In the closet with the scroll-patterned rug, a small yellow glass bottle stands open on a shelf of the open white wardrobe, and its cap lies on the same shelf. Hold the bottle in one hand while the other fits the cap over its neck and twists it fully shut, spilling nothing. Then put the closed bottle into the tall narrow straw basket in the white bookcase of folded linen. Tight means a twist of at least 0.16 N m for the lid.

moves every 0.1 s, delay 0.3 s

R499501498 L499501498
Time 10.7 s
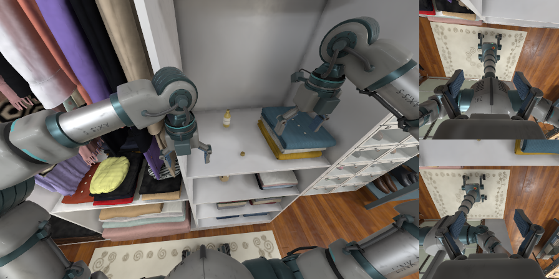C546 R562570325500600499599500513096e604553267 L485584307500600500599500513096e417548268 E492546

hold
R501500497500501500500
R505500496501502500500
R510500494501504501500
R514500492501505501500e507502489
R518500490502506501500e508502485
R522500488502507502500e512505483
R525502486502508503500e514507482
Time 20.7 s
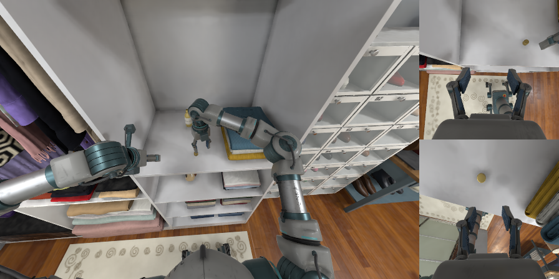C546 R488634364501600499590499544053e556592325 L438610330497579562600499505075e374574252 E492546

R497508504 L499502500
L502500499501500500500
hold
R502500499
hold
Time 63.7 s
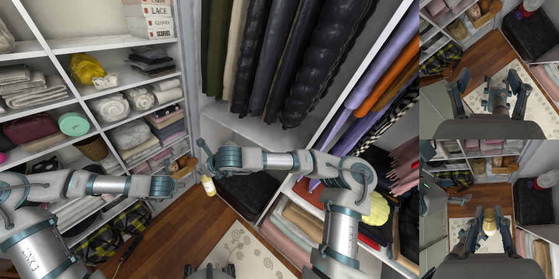C542 R493621336461583541573500569022e595582301 L459648333495587550600500509077e391575282 E500541

B535514552
B526509537
B514504520
hold
B500499501
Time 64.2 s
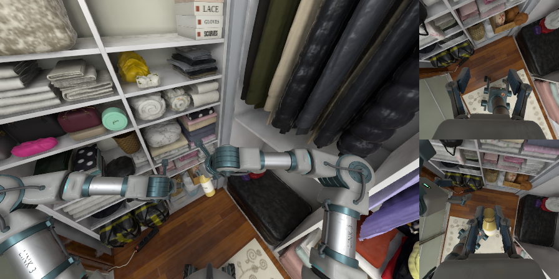C542 R493622334462583540573499569022e597581299 L459648331496587549600499509077e393575279 E500541

B500499501
B501500502
B502501503
B503502504
B504503505
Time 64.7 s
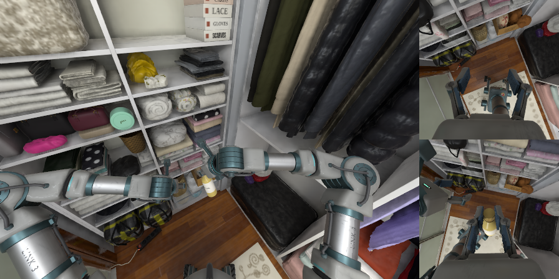C542 R494621335461583541573500569022e596582301 L460647332495587550600500509077e392574282 E500541

B504502506
B504501506
B505501507
B506501508
B506501509
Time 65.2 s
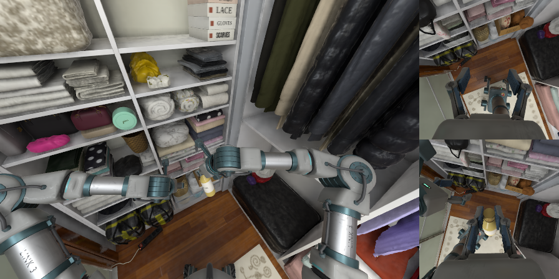C542 R493621335462583541573499569022e596582301 L459648332496587550600500509077e392575281 E500541

B507502510
B507503511
B508503511
B508503511
B508503512
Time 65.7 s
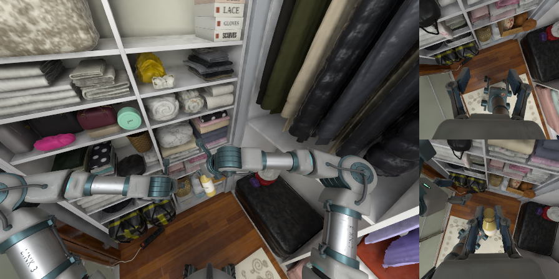C542 R493621335462583541573500569022e595582301 L459648332495587550600500509077e391575281 E500541

B508503513
B509502513
B509502512
B509502512
B509503513
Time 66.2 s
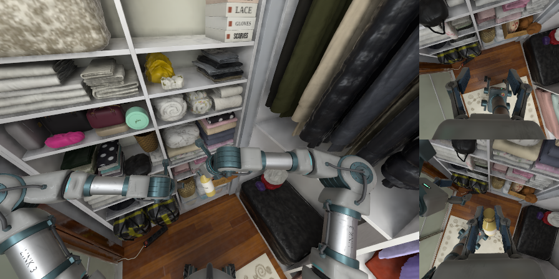C542 R493621334462583541573500569022e594581300 L458648332495587550600500509077e390575280 E500541

B509504515
B510505516
B511504516
B511503516
B511503516
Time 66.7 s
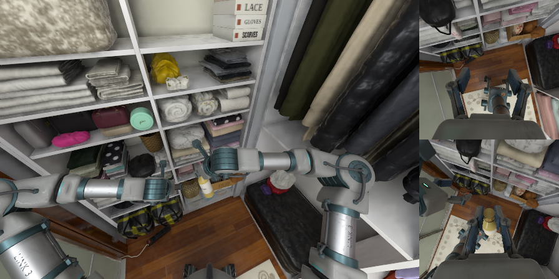C542 R490620332462583541573500569022e590580299 L456647330495586550600500509077e385575277 E500541

B511503515
B510503515
B510503515
B510504515
B510504515
